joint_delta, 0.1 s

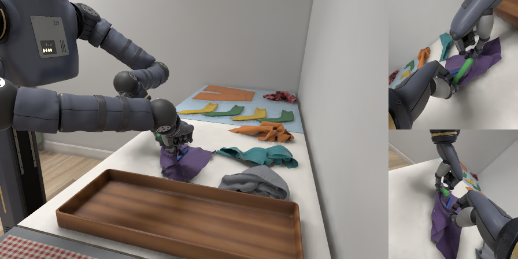R joints 61 33 -79 81 115 -49 -66, 524 -22 51, -1 27 -96, -4 96 27, 0, tips 17 43 122, 17 57 125, 7 45 63, -10 43 56, -22 42 51. L joints 52 25 -84 117 12 -102 96, 460 55 42, 9 2 -100, -97 -25 -9, 0, tips 15 -40 123, 16 -55 124, 6 -44 67, -10 -42 59, -21 -40 53. Torso joints 658. Base. Camera 781 -744 401, -25 91 -34, 96 28 4

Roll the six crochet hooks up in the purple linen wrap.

R500500500500500500500500t500510496i502484493m500500500r500500500l500500500 L501502499501500504497500t500498499i501502500m500500500r500500500l500500500 B500500500
